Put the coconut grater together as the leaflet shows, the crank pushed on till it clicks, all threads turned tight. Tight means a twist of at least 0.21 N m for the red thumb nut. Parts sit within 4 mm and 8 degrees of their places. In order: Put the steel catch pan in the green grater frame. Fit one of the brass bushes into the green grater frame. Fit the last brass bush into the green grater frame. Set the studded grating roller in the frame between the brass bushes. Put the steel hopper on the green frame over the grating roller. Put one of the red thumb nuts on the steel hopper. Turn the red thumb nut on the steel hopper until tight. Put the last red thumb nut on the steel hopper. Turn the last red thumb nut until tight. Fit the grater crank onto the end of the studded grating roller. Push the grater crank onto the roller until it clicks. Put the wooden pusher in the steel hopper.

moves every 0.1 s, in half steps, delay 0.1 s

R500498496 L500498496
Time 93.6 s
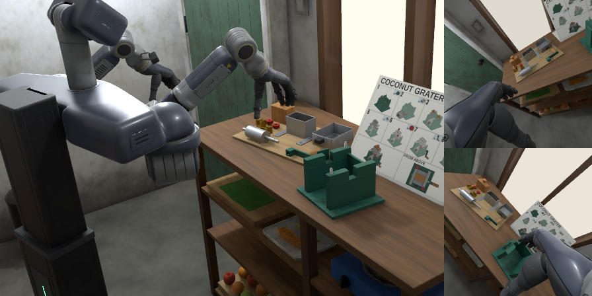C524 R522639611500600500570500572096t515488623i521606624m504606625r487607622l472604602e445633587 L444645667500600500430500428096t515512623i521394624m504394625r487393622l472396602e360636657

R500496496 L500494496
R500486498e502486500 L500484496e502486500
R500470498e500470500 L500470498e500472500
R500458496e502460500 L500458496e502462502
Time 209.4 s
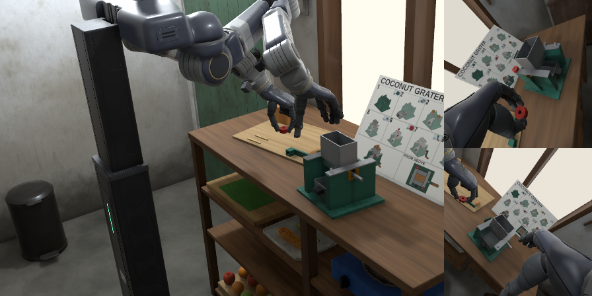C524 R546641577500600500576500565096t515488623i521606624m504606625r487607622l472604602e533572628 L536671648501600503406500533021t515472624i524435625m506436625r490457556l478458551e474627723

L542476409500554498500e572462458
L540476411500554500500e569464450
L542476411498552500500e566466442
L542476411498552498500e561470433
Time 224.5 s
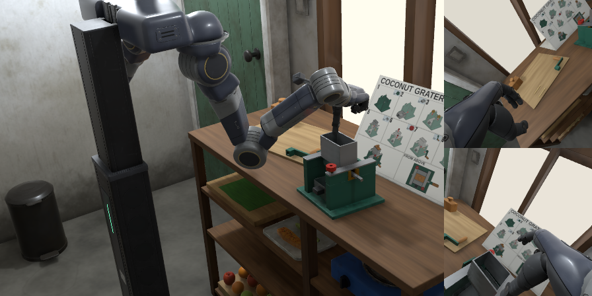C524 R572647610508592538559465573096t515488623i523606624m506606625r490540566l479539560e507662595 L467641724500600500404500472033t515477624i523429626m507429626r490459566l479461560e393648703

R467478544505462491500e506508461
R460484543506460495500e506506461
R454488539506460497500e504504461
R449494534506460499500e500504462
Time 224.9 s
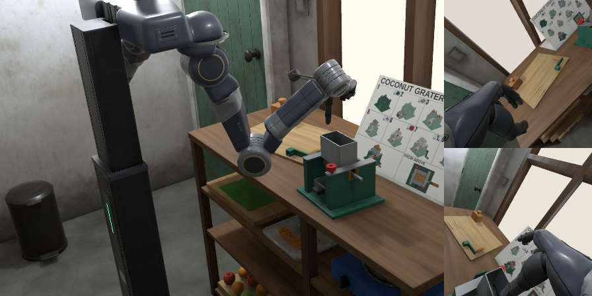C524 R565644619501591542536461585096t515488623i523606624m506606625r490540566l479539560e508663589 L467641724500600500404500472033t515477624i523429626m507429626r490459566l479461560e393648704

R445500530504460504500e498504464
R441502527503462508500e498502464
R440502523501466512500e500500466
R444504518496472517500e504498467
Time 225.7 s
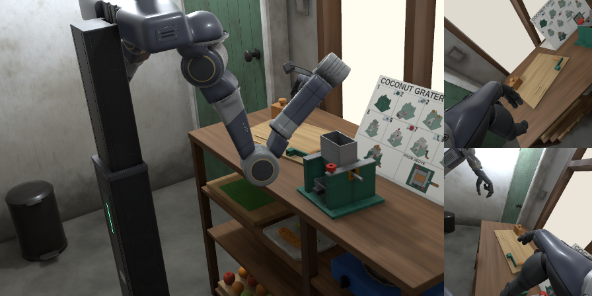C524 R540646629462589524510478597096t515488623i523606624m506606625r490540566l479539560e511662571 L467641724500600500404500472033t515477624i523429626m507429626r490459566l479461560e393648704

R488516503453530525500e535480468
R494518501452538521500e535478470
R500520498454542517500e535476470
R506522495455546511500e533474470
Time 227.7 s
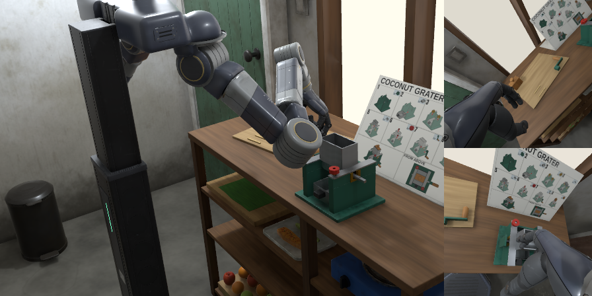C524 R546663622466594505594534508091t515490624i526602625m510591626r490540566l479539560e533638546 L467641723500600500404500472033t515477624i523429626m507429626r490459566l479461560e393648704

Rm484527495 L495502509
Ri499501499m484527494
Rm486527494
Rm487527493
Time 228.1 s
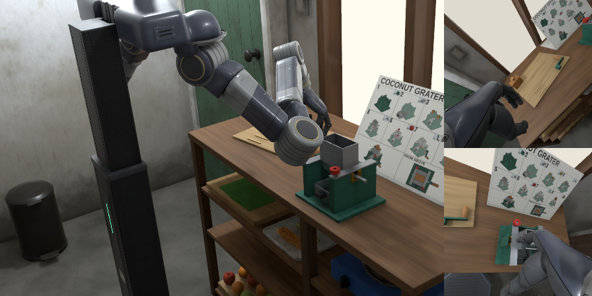C524 R545663624466594503594534507092t515491624i524600626m504596626r490540566l479539560e534638547 L466642725501600499404500471033t515477624i523429626m507429626r490459566l479461560e393648704

Rm488528493
Rm488530492
Rm489531492
Rm489531491
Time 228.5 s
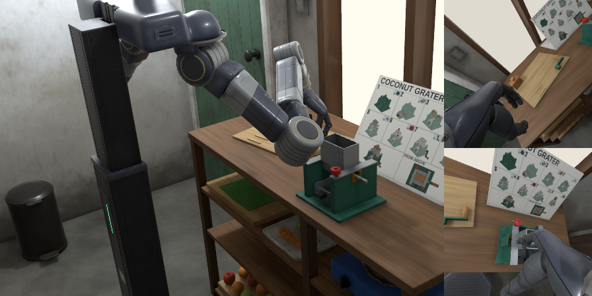C524 R545663623466594503594534506093t515491624i524599626m503598626r490540566l479539560e534638547 L466641725501600500404500471033t515477624i523429626m507429626r490459566l479461560e393648704

Rm490532491
Rm490532490
Rm491532490
hold
Rm492531490
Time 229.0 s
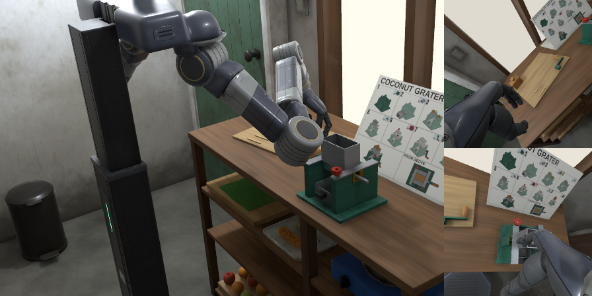C524 R545663623466594503594534506095t515491624i524599626m504603626r490540566l479539560e534638547 L466641724501600500404501471033t515477624i523429626m507429626r490459566l479461560e393648704

Rm493529490
hold
Rm492525490
Rm491523491
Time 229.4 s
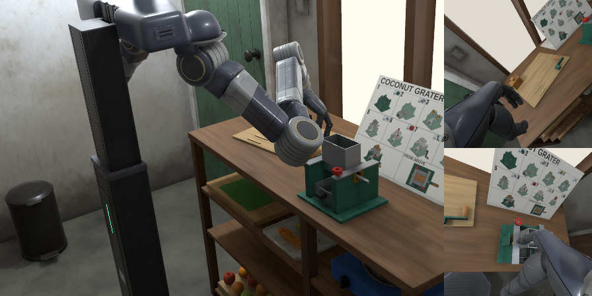C524 R545664623466594503594534506096t515491624i524599626m507609625r490540566l479539560e534638547 L466641724501600500404500471033t515477624i523429626m507429626r490459566l479461560e393648704

Rm491521492
Rm490519493
Rm490517493
Rm490515494
Rm490514494
Rm491513495
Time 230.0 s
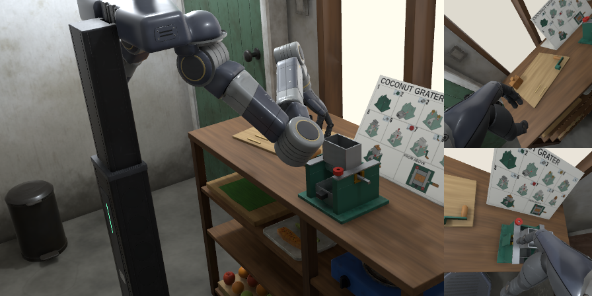C524 R546664623466594503594534506096t515491624i524599626m507610624r490540566l479539560e534638547 L466641724501600500404500471033t515477624i523429626m507429626r490459566l479461560e393648704

Rm491512495
Rm491511496
Rm491510496
Rm491509497
Rm491508497
Rm492507498
Rm492506498
R505502489t500497499i500507498m492508498
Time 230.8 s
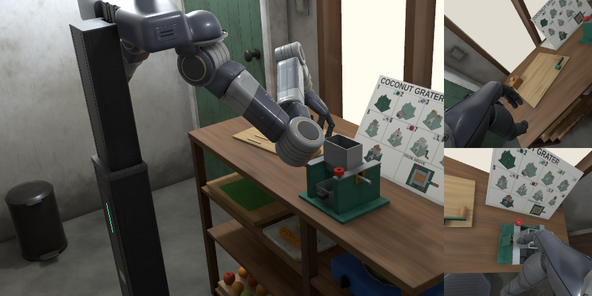C524 R546664623466594503594534506096t515491624i524599626m506608624r490540566l479539560e534638547 L466641725500600500404500471033t515477624i523429626m507429626r490459566l479461560e393648704

R498486500e521480508
R489464511e546452517
R489450511m495504499e550440517
R493448507m503497501e539442510
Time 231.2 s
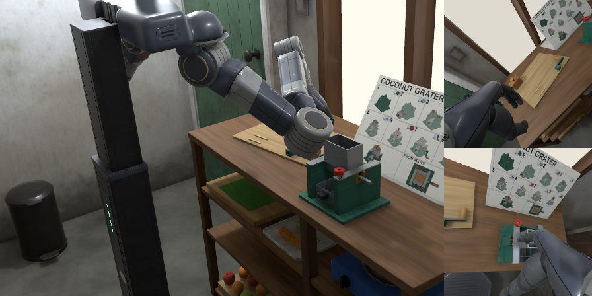C524 R545659624465594503594535504096t515488623i524605624m498615623r490540566l479539560e539633549 L467641724500600500404500471033t515477624i523429626m507429626r490459566l479461560e393648704

R494466503m507492503e523462504
R496486500m507492502
hold
hold
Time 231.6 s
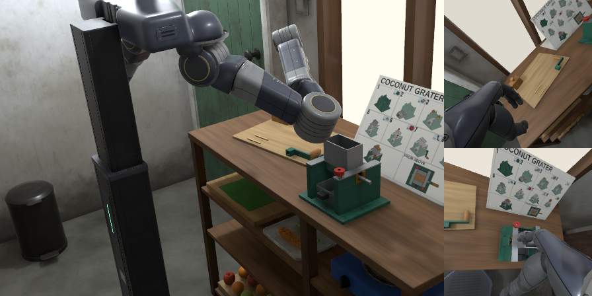C524 R545653625465593503593535503096t515488623i524606624m506607625r490540566l479539560e544624550 L466641724500600500404500471033t515477624i523429626m507429626r490459566l479461560e393648703

R511508477500508496500t500506501i500497501m501497500e495480470
R523514451499518488500t500515501i500489501m501489500e489458439
R532520428498526482500t500516501i500489501m500487500e477444420
R540524411496532480500t500513500i500489499m500487500e465446417
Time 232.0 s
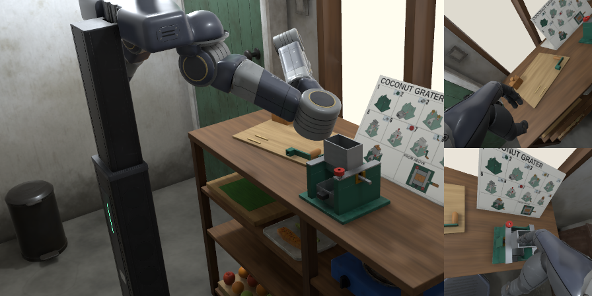C524 R549655618471595505595530494086t515498624i523598626m507600625r490540566l479539560e543620543 L467641724500600500404500471033t515477624i523429626m507429626r490459566l479461560e393648703

R546526404494534479500t500513500i500490499m500487500e454472429
R546528408491534477500t500515500i500489500m500488500e451496443
R543536415490534479500t500510500i500487500m500488500e455506457
R536546424490534481500i500487500m500488500e463512472
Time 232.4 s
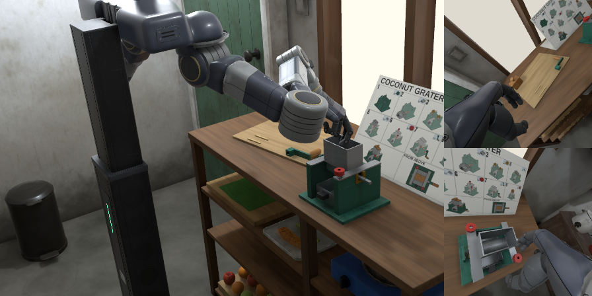C524 R561663596490599505593511465051t515517624i523582625m506582625r490540566l479539560e531613525 L466641724500600500404500471033t515477624i523429626m507429626r490459566l479461560e393648703

R521552453490528483500t500502500i500493500m500490500e487516495
R508550481490520487500t500502500i500496500m500495500e506524513
R500530496495510492500t500503500i500497500m500497500
Rt500499500i501500500m500500501
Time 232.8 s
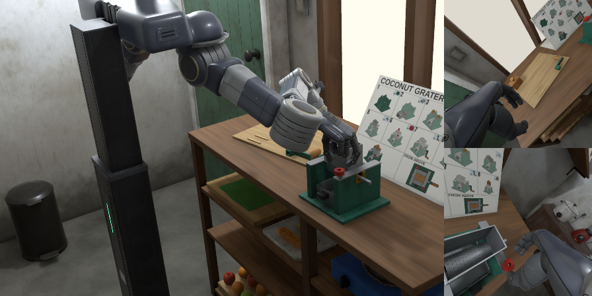C524 R564673589499600500587501450040t515519624i523574625m506573625r490540566l479539560e529617525 L467641724500600500404500471033t515477624i523429626m507429626r490459566l479461560e393648703

Rt500509498i500496499m500495499r500501499l500500499
R498498498t500502500i500499500m500499500r500501500l500501500
R500502498t500509499i499496500m500496499r500500499l500500499
R500514500t500501500i500500501m500499500r500500501l500500501
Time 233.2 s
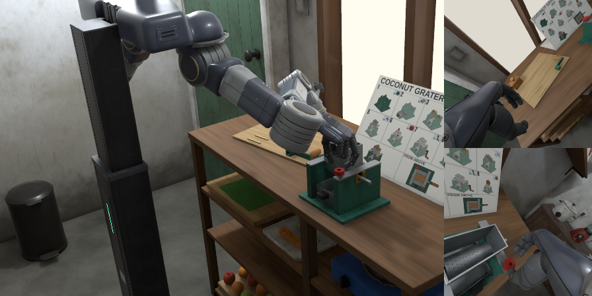C524 R564673589500600500587500450033t515523624i524571625m506570625r490540566l479539559e529618525 L466641724500600500404500471033t515477624i523429626m507429626r490459566l479461560e393648703

R498524500t501512497i499495499m500494498r500500498l500500498
R496528500500502500500t500497501i500501500m500502501r500500501l500500501
R496528500i500501500
R496518500498500500500t499492502r500500501
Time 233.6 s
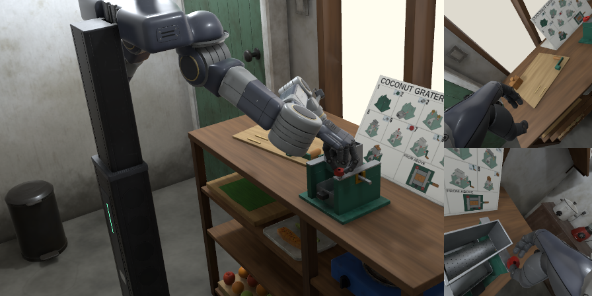C524 R564678589500600500586500449023t515531622i523569625m506568625r490540566l478539559e529620526 L466641724500600500404500471033t515477624i523429626m507429626r490459566l479461560e393648703

Rt500490502m500501500
Rt500491502
Rt500498501
R498498502t500501500
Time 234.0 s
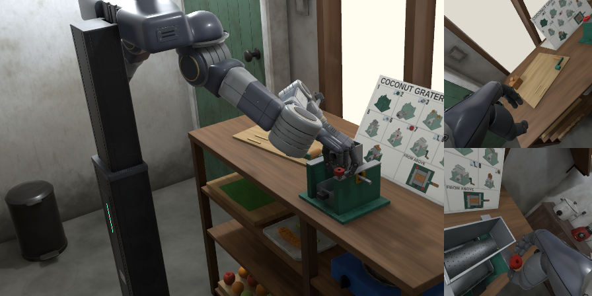C524 R564680589500600499586500450035t515520625i523571625m506571625r490540566l478539560e529621526 L467641724500600500404500471033t515477624i523429626m507429626r490459566l479461560e393648704

R496498523502498500500e516502518
R492498537
R477500494
R466500447
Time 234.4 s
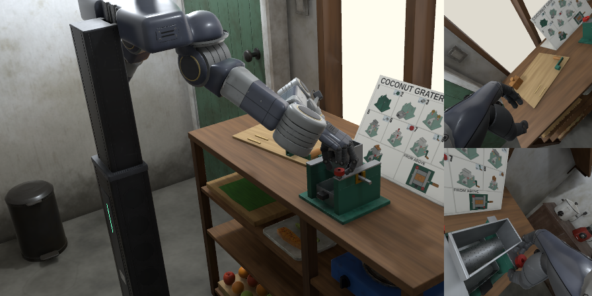C524 R563680592500600500587500450036t515523624i523571625m507576626r490540566l478539560e530622528 L467641724500600500404500471033t515477624i523429626m507429626r490459566l479461560e393648703

R489500439m500494499e456472449
R526500461e485474475
R548498513i500498500m500499500e527498521
R543498560e555518556
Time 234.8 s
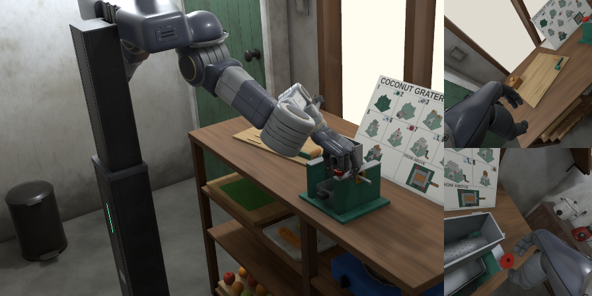C524 R565680584500600500587500450034t514522624i523571625m507570625r490540566l478539560e525618521 L466641724501600500404500471033t515477624i523429626m507429626r490459566l479461560e393648703

R509498565m500501500e544524553
R472500539t509509500e519520528
R450500483t503503500e480500480
R451498437t500501500e449480443
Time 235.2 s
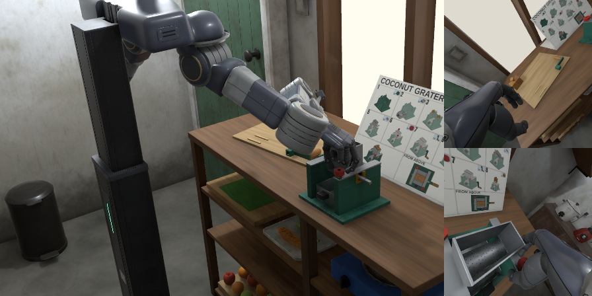C524 R563680593500600500587500451034t516523624i524570625m507575626r490540566l478539560e531621528 L467642725500600499404500471033t515477624i523429626m507429626r490459566l479461560e393648703

R484500431m499496499e454472447
R526500459
R550500517
R545500563
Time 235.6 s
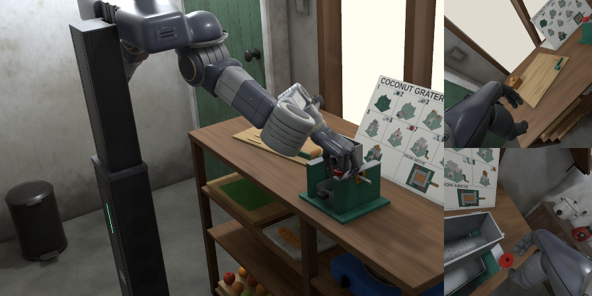C524 R565680584500600500587500450033t514523624i524571625m507571625r490540566l478539560e525617521 L466641723501600500404501471033t515477624i523429626m507429626r490459566l479461560e393648703

R510500567t506502500e546520553
R472500537t510508500e521514528
R448500482t503503500e480500480
R450498435t500501500e449480443
